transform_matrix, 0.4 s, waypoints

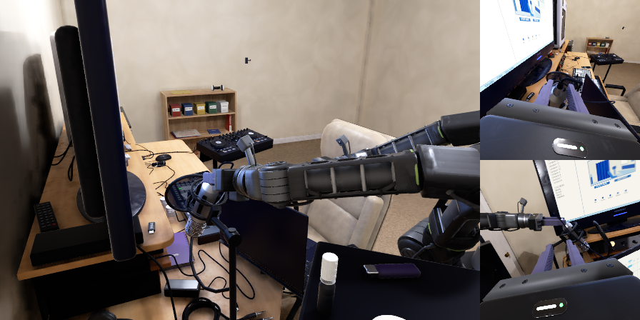R 345 389 413, -6 100 -1, 100 6 -5, 32. L 353 621 445, 94 16 -30, 10 -98 -19, 34. Camera -388 861 771, 87 -36 -34, -38 -92 0
right matrix: 0.052 0.997 -0.062 0.345 0.012 0.062 0.998 0.389 0.999 -0.052 -0.009 0.413; gripper: 0.032
left matrix: 0.321 0.102 0.942 0.353 -0.150 -0.976 0.156 0.621 0.935 -0.191 -0.298 0.445; gripper: 0.034

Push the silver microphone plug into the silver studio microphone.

right matrix: 0.053 0.997 -0.063 0.345 0.010 0.062 0.998 0.389 0.999 -0.053 -0.007 0.413
left matrix: 0.326 0.099 0.940 0.324 -0.149 -0.977 0.155 0.617 0.934 -0.190 -0.304 0.460; gripper: 0.049
